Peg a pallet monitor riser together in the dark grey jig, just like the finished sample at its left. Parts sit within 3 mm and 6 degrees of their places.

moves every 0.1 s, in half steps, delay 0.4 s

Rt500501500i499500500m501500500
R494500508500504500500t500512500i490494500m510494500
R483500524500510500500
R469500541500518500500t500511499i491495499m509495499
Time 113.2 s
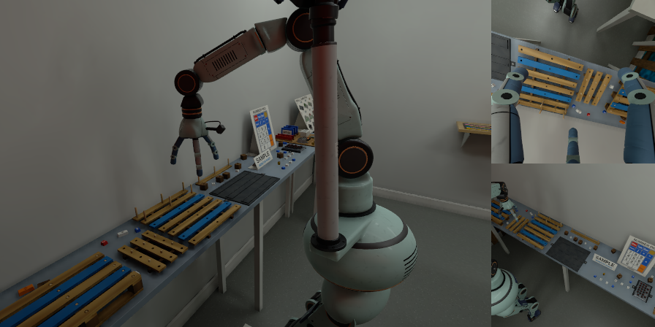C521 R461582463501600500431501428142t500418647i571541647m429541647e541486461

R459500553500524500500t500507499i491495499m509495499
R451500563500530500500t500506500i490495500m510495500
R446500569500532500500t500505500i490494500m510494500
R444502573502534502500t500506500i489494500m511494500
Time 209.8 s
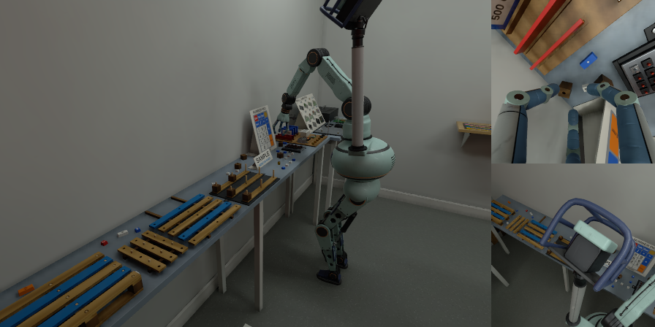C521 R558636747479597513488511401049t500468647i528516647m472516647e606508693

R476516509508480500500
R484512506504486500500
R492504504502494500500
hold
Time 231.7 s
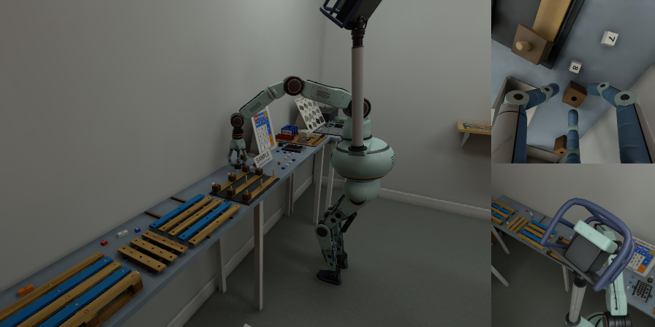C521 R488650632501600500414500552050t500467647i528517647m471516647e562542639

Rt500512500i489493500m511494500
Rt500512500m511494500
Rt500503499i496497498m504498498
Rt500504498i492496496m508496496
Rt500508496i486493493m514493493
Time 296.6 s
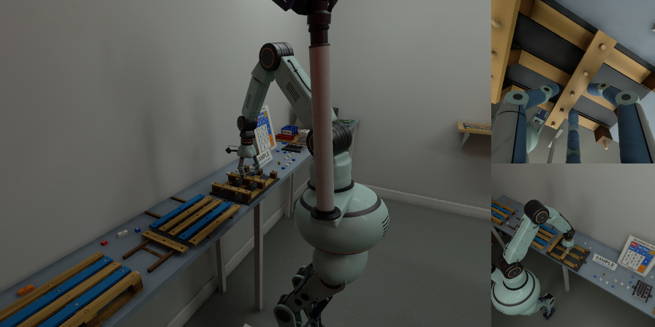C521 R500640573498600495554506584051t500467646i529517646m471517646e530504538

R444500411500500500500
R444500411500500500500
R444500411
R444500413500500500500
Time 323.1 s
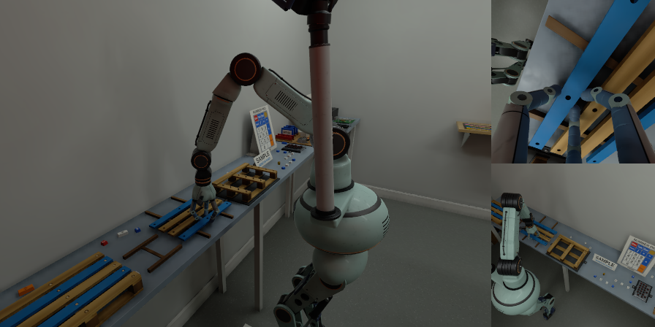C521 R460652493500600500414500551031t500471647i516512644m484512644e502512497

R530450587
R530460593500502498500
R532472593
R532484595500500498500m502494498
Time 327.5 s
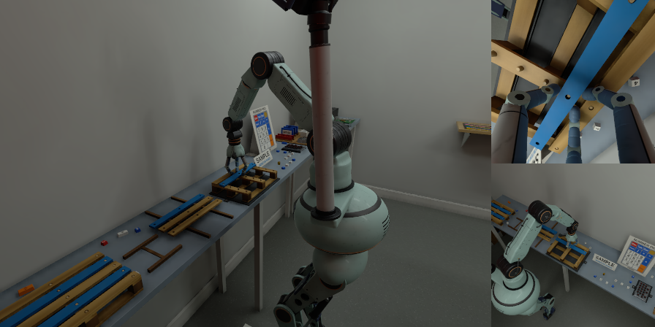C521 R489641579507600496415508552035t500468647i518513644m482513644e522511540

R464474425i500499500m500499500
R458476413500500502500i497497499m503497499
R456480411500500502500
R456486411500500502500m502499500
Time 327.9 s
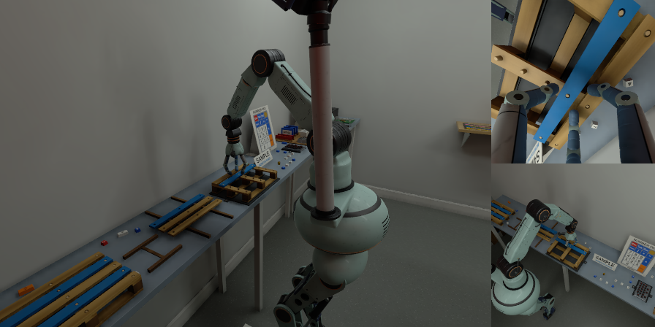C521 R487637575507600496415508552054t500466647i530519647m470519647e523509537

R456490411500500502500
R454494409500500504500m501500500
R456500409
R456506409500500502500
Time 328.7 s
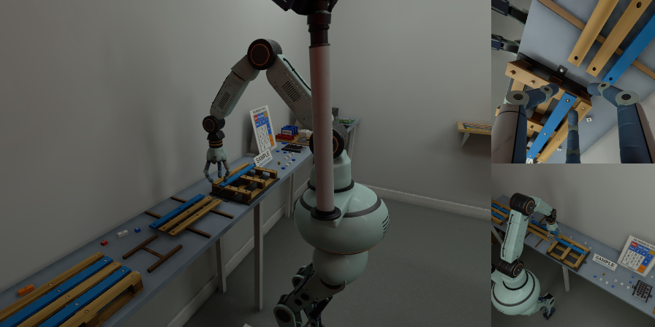C521 R468631538504600498415504552052t500466647i529517646m471517647e518502517

R460534419500500504500
R466536427
R471530443
R481522462
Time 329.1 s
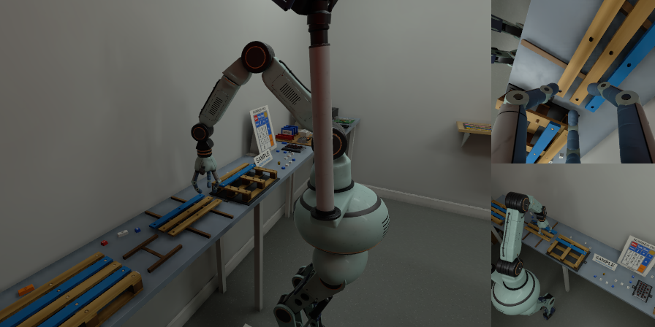C521 R458635518502600500414502551052t500466647i529517646m471517647e511504508

R488512478500500502500
R496504490
hold
hold
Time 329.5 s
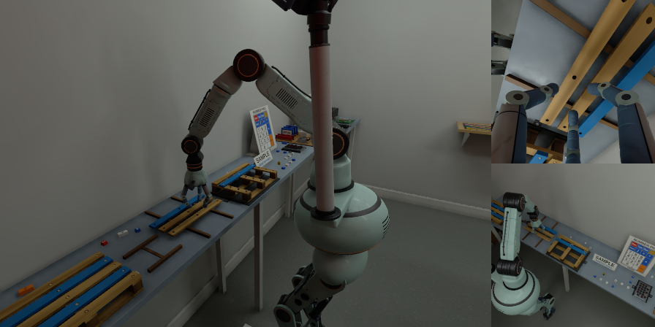C521 R451642502501600500414501551052t500466647i529517646m471517647e504510501

hold
R500520502
R500538502
R498540500
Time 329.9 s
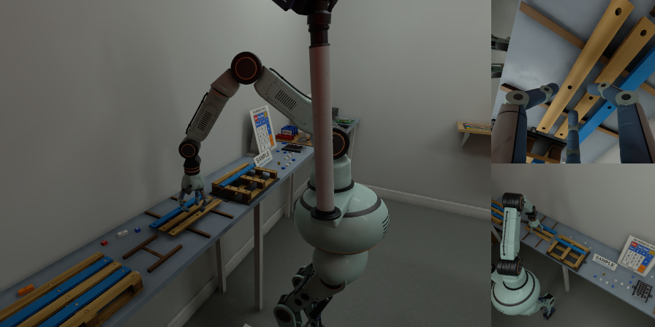C521 R449643499500600500414500551052t500466647i529517646m471517647e503512499

R500532500
R500520500
R500506500
hold
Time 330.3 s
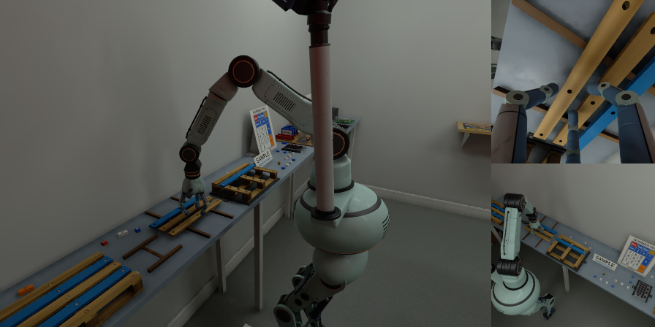C521 R449648499500600500414500551052t500466647i529517646m471517647e500514500

Rt500506500i495497500m504497500
Ri492495500
Rt500506500i496498500m504497500
Rt500501500m505498500
Ri502501500m505497500
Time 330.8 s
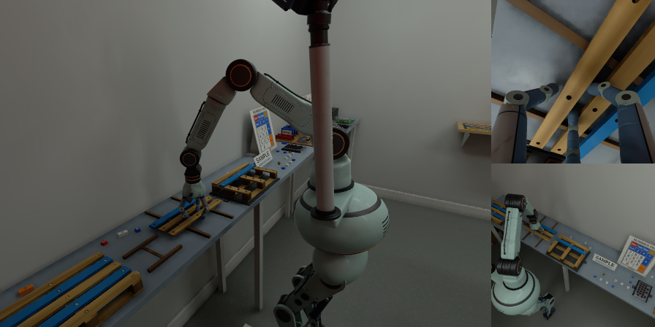C521 R449652499500600500414500551052t500466647i529517646m471517647e498517500

Rt500503499i499499499m501499499
Rt500507498i494496498m504497498
Rt500510497i490493496m508495496
Rt500511496i489493496m511493495
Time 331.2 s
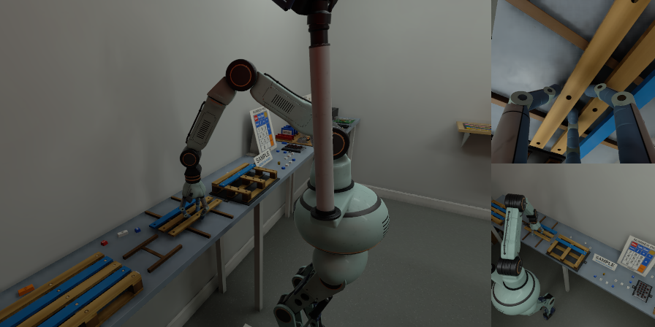C521 R449652499500600500414500551042t500471647i525515647m475515647e498517500

Ri493494497m508493496
Rt500511496i496494498m504493498
Ri499493499m500493499
hold
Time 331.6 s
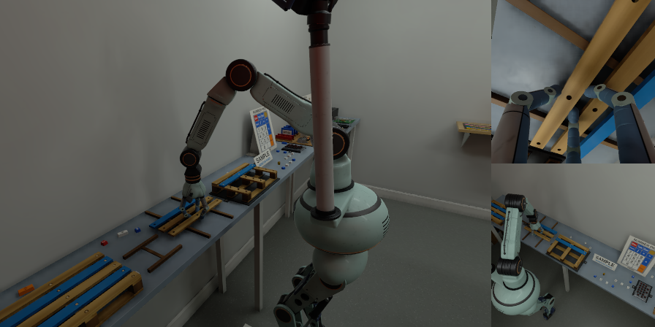C521 R449652499500600500414500551037t500472647i521514645m478514646e498517500

R500496500
R504480506i500492499m500492499
R510462512
R519446528
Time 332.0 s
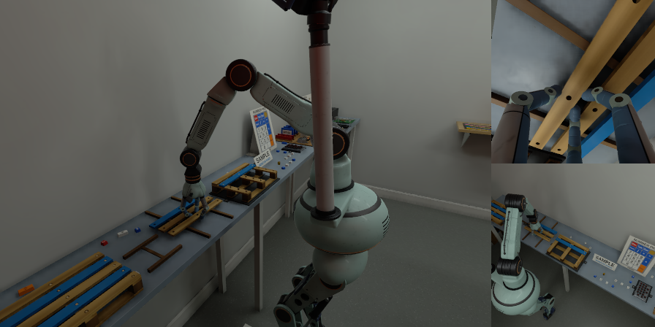C521 R449652499500600500414500551031t500472647i517513644m484513644e498517500

R531438547m499492499
R541440563498500498500
R548448573
R552464579i501492499m498492499
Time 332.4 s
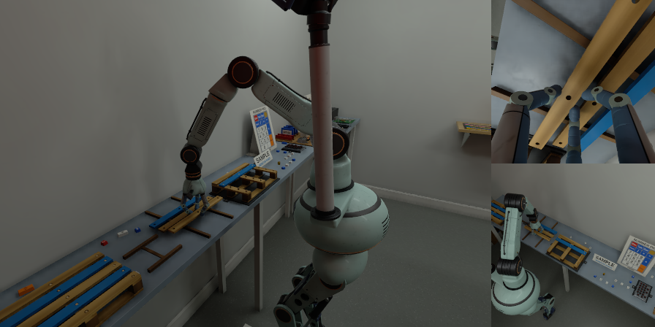C521 R450648501500600500414500551031t500472647i517513645m483513644e501514500

R554480581500500498500
R556490585500500496500
R556498587i502492499m498493500
R556500587
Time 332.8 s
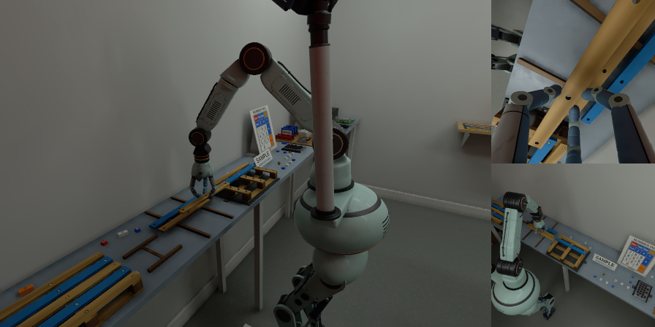C521 R459635514500600499414501551031t500471647i517513645m483512645e512504506

R558502587500500498500
R558502587
R556504585
R556508585502500498500
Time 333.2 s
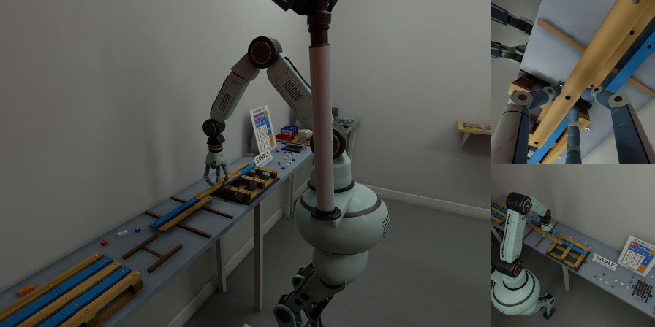C521 R469632530501600498414502551032t500471647i517512645m482512645e519500515

R556510585502500496500
R550510579
R544512569500500498500
R535510549t500513495i502492499m499493498
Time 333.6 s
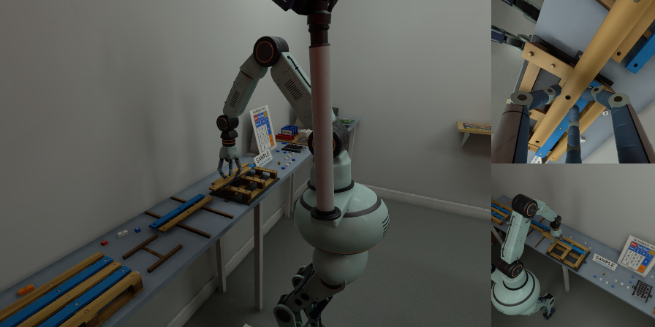C521 R483633551502600497414503551032t500471647i517512645m482512645e525499524

R523506535
R512502516
R502502504
hold
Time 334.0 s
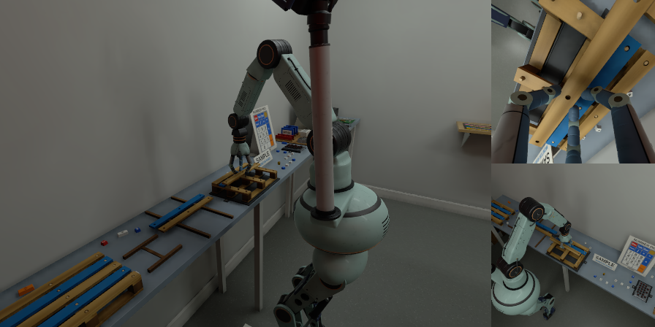C521 R495635568503600497414504551032t500471647i517512645m482512645e528502533

R500500500
R500500500
R498508500498500498500
R496518502496500496500
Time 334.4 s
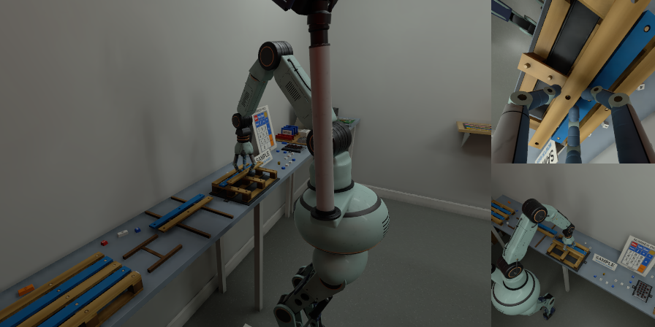C521 R498636573503600497414504551032t500471647i518512645m483512644e529503536

R498518502498500496500
R498514500
R500514500
R500512500
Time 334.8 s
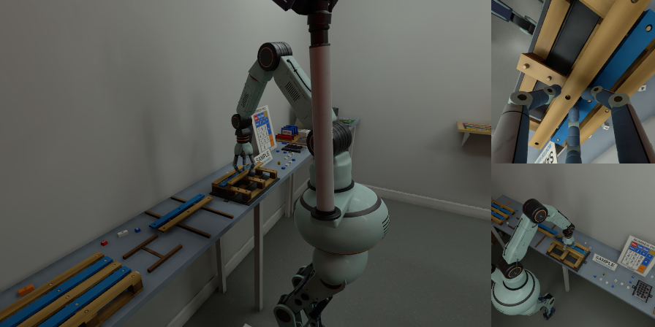C521 R498637573504600497414505551032t500471647i518512645m483512644e529504536

R500508500
hold
hold
Rt500510497i500497500m499497500
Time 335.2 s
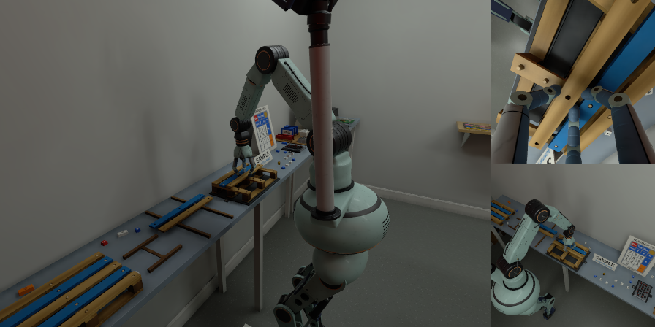C521 R498641573506600496414507551032t500471647i518512645m483512644e527506538

Rt500503499i500498500m499498500
Rt500499500i501500500m499500500
Rt500497500i503501500m497501500
Rt500497500i504502500m496502500
R500500500
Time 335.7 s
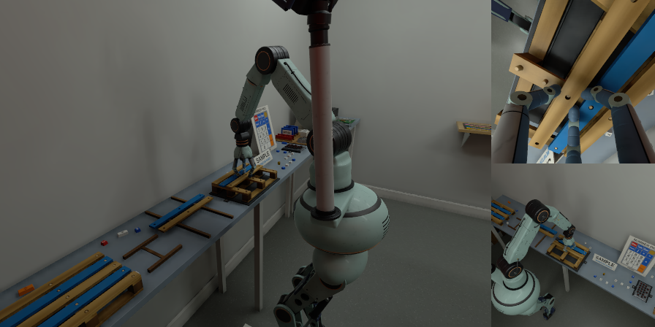C521 R498641573506600496414507551032t500471647i518512645m483512644e526507538

Ri504502501
Rt500501499i504502501m497502501
Rm497502501
Rt500501500i504502502
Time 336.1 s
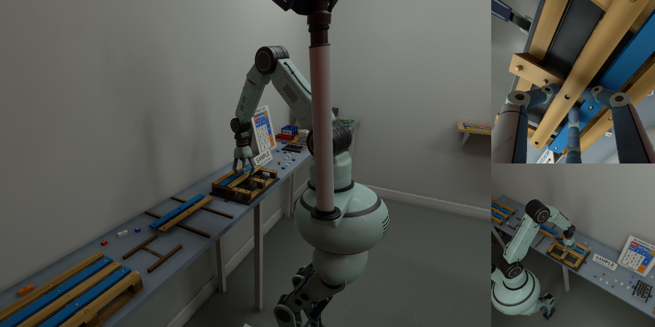C521 R498641573506600496414507551035t500467647i518512644m482512643e526507538

Rm497502502
R498500500i504502502m497502502
R498496500t500498500i508505502m493504502
R492486496i511506502m490506503
R482476486t500499500i511506502m489506503
R461470467i510506502m490506502
R441472449500500502500i503502501m496502501
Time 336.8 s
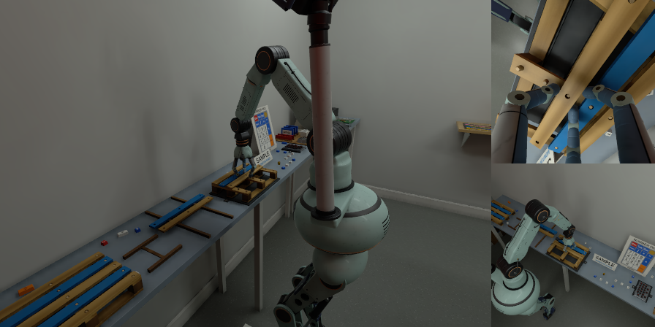C521 R498641573506600496414507551039t500468647i521513645m479513644e526507538

R427476438i498499500m502499500
R424478432500500502500i496497499m504498499
R422484430500500502500i496498499m503498499
R422488430500500502500
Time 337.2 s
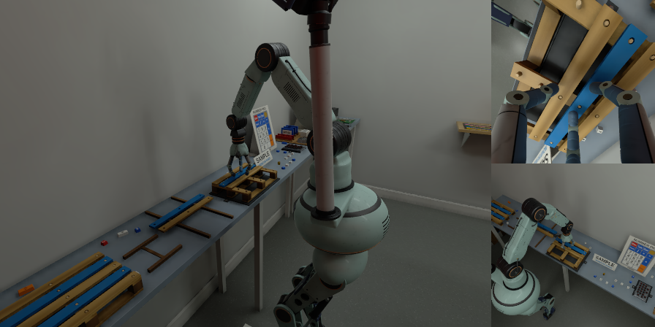C521 R491636568506600496414507551057t500466647i533519647m468519647e526504534

R424494432500500504500
R424498432
R422502430500500502500
R420506430502500502500
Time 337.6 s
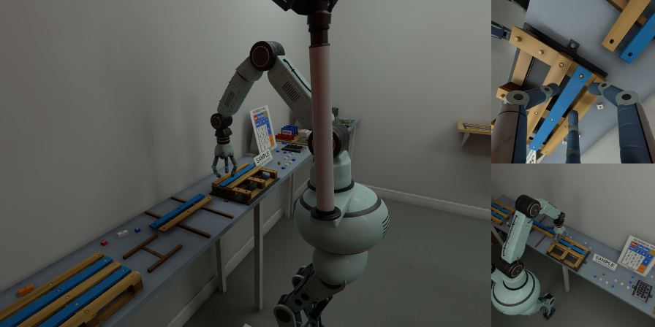C521 R474631553505600497414506551052t500466647i530517647m470517647e521503525

R422514432502500504500
R424520432
R426526432500500504500
R427532436
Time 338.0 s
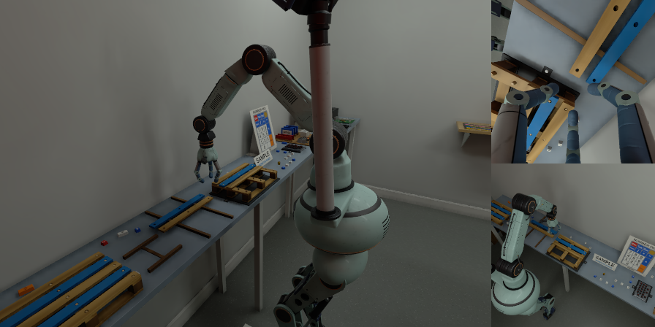C521 R457631538504600498414504551052t500466647i529517647m470517647e513506518

R435536443
R443536451500500504500
R457528463
R473518475
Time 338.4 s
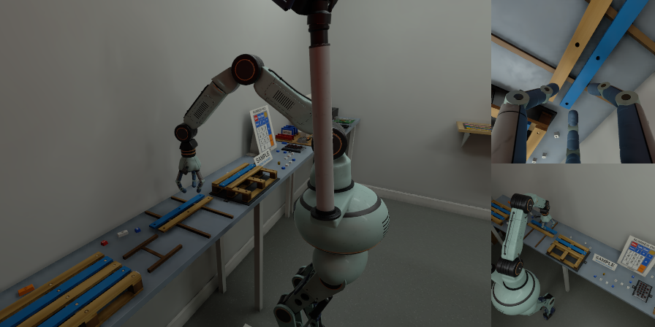C521 R440636523502600499414502551052t500466647i529517647m470517647e504513511

R486510488
hold
hold
R500500500
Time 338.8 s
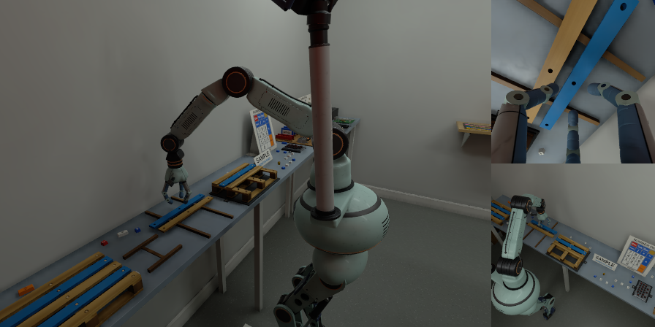C521 R429643513501600500414501551052t500466647i529517647m470517647e495523506

R500502500
R500518500502500500500
R500536502
R498540500
R498534502
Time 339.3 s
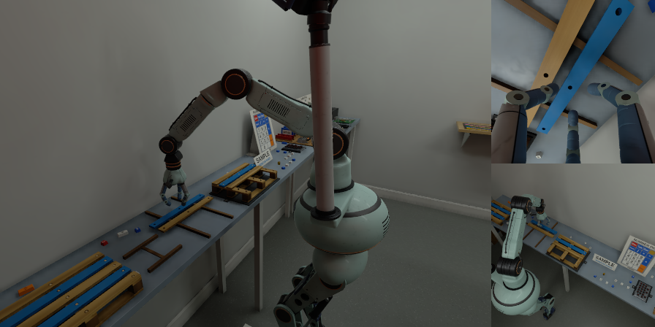C521 R428644512500600500414500551052t500466647i529517647m470517647e494525505

R500520500
hold
hold
Rt500506500i496497500m505497500
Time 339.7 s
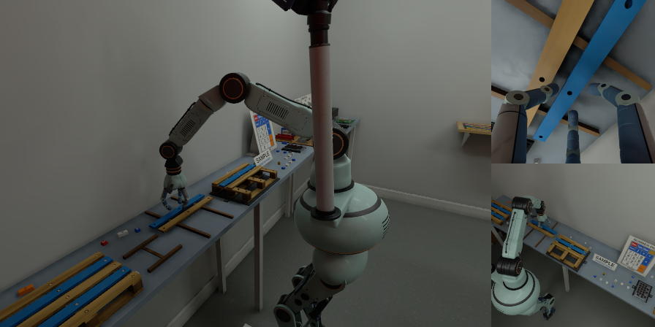C521 R428650512500600500414500552052t500466647i529517647m470517647e492528505

Rm509495500
Rt500506500i496497500m504497500
Rt500501500i496498500m504497500
Ri496497500m499500500
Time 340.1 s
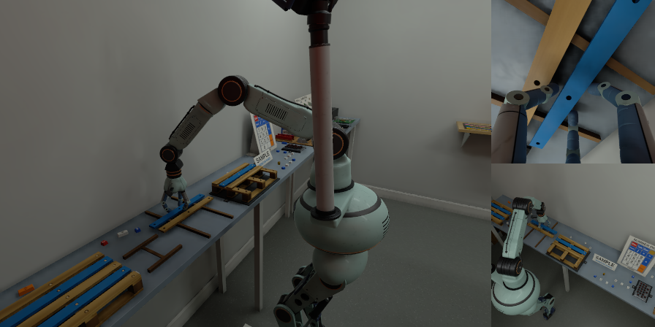C521 R428652512500600500414500551052t500467647i529517647m470517647e491530505

Ri495497500
Rt500506498i497498498m505497498
Rt500510497i493495497m509494497
Rt500512496i491494495m512492495
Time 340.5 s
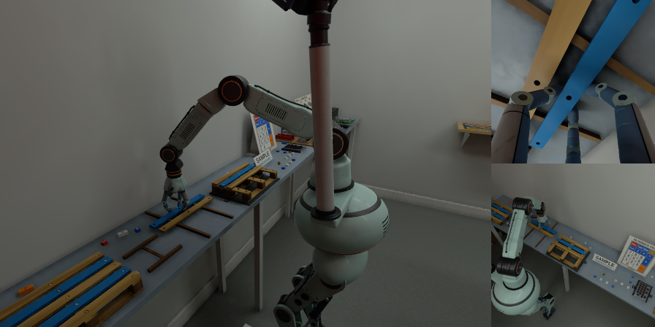C521 R428652512500600500414500551042t500471647i525515647m476515647e491530505

Ri492493496m509493496
Rt500512496m505493497
Rt500511496i498493499m501493499
Ri497494498m504494498
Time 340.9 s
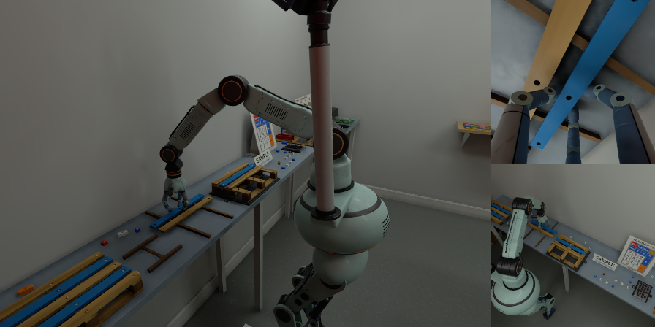C521 R428652512500600500414500551037t500472647i522514646m478514646e491530505

R502496502
R506480504
R512462508
R528446519
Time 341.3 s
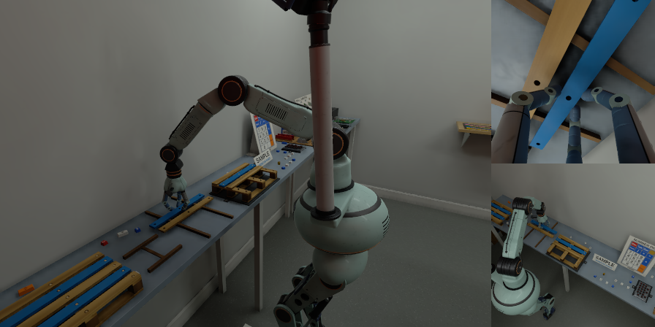C521 R428652512500600500414500551031t500472647i516513644m484513644e491530505

R545440531
R559442541498500498500
R569448550
R577462554
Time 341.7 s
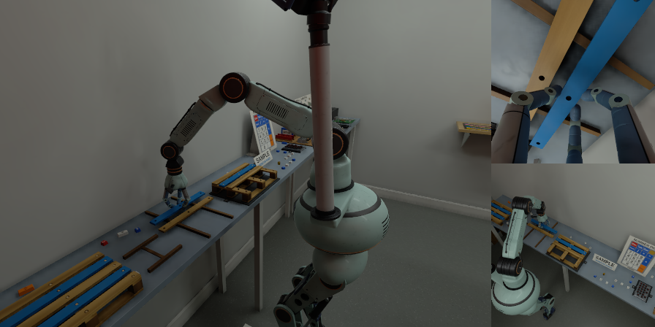C521 R429648513500600500414500551029t500472647i516513644m486513644e493526506

R581476556
R583488558500500496500
R583496560
R583500558
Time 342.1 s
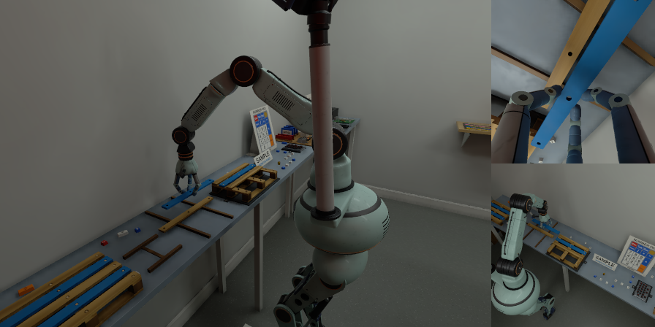C521 R441636522500600500414500551028t500473647i516513644m486513644e504513510

R583500558500502498500
R585500560
R583500558500500496500
R583500558
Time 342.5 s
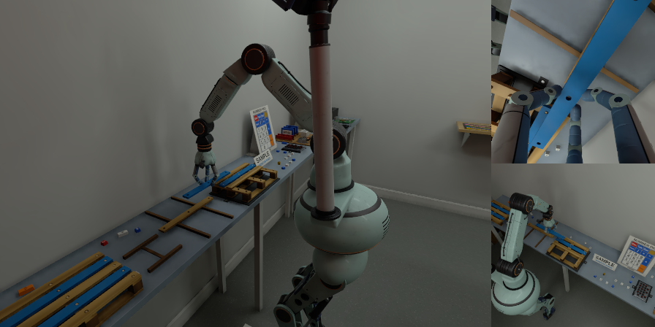C521 R459632534501600499414501551029t500472647i516513644m486513644e514504516

R583500560
R583500560
R583502558500500498500
R577506554
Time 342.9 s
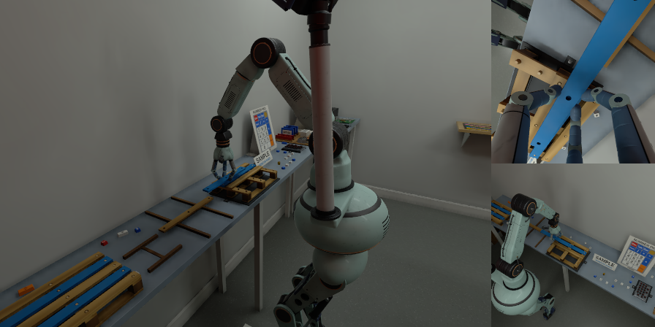C521 R478632547502600499414502552029t500472647i516513644m486513644e522500521

R565510547500500496500
R543516531
R524518517
R510512506
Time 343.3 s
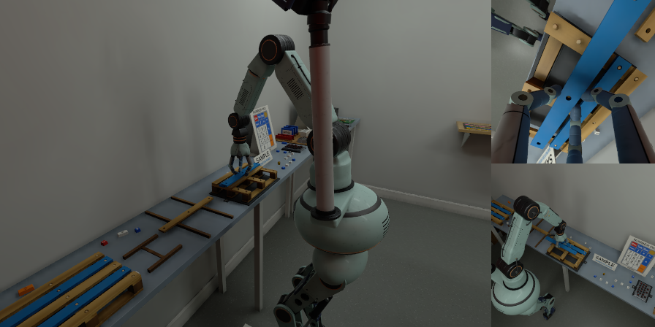C521 R496632560502600498415503552029t500472647i516513644m486513644e530498527

hold
R500500500m502493498
hold
hold
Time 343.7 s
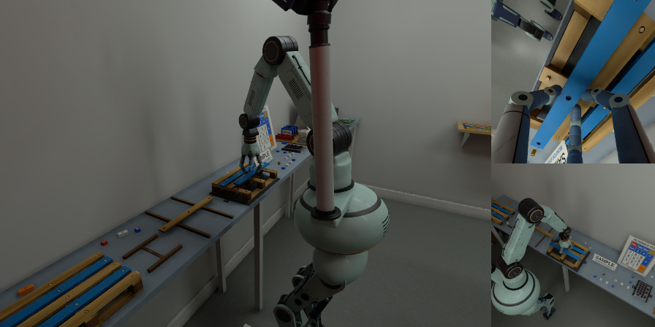C521 R506635567503600497415504552029t500472647i516513644m486513644e533499533

R500508500500502496500
R498516500498502492500
R498518500496500494500
R500516500498500496500
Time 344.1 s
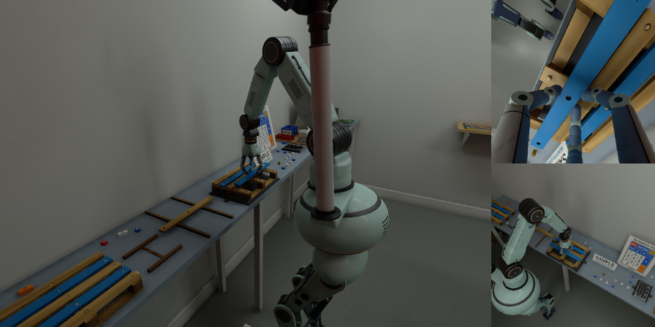C521 R507636568504600498415504552029t500472647i516513644m486513644e533499533

R500516500
R500514500
R500508500
hold
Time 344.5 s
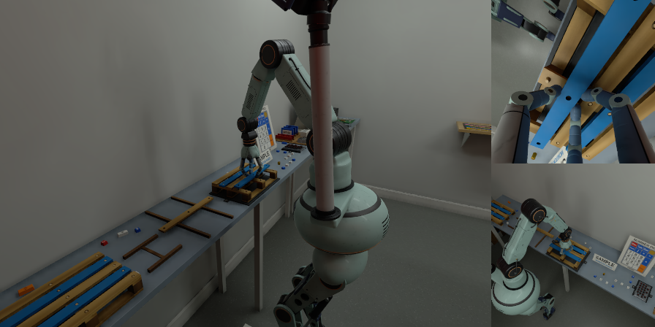C521 R507639568508600496415508552029t500472647i516513644m486513644e531501535

hold
hold
hold
Rt500509497i499496499m502495499
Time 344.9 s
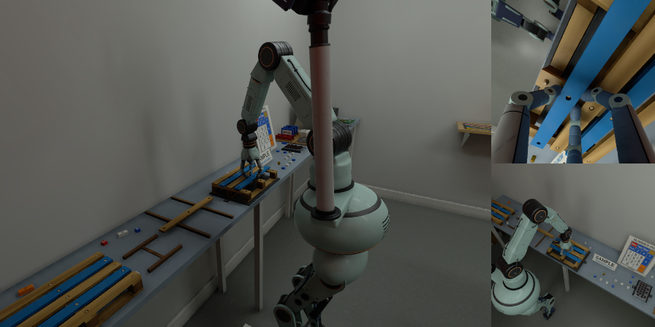C521 R507641568508600497415509552029t500472647i515513643m486513644e529503536

Rt500504499i500498500m500498500
Rt500499500i501500500m499500500
Rt500497500i503502500m497502500
Rt500496499i504503500m496503500
hold
Rt500498500i504503501m496503501
Rt500501501i504503502m496503502
Rt500501500i505503502m495503502
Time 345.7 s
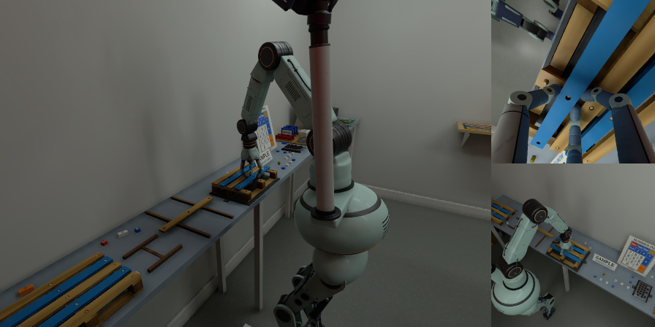C521 R507641568508600497415509552031t500469647i516512643m486513644e529503536

Rt500501500i505503502
Ri506503502m495503502
Ri506504502m495503502
R498498500t500498500i509505503m490506503
R492488496i513506504m485506503
R484478488t500499500i514506504m484506503
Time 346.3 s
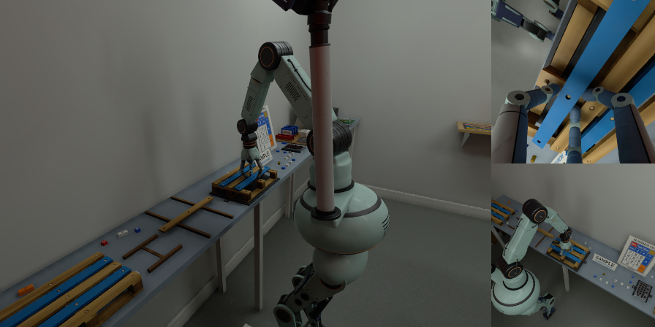C521 R507641567508600496415509552035t500468647i518514643m483514643e529503536

R463472469500500502500i513505503m486505502
R441470451i507504502m493502501
R431474438500500502500i499499500m502498500
R426476432500500504500i495497499m506497500
R426484430500500504500i494497499
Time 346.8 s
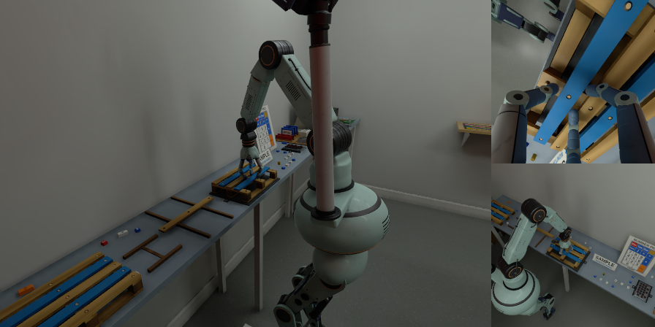C521 R506639566509600496415509552051t500466647i528516646m471518646e530502534

R424488428500498504500
R422492430
R422498428500500504500
R422502428
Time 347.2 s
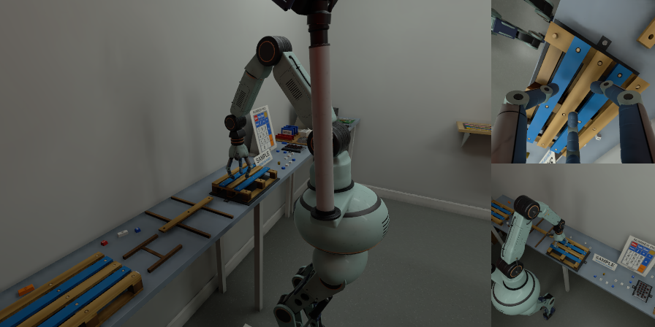C521 R493633556507600497415508552058t500466647i534519648m466519647e527499525

R424506430500500504500
R424512432500500504500
R424518432500500504500
R426526432500500504500
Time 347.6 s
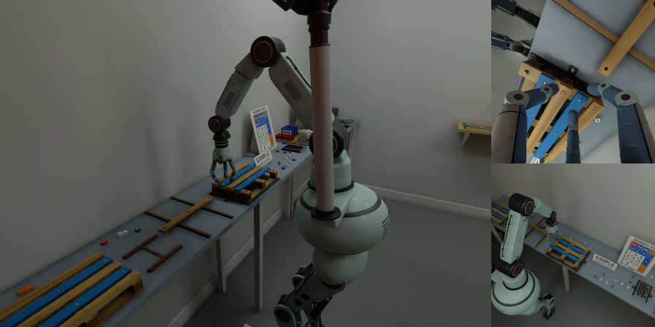C521 R474631538505600498415505552052t500466647i529517647m471517647e520500517

R428532432500498504500
R433534438500498504500
R441534447500500504500
R459528463500500504500
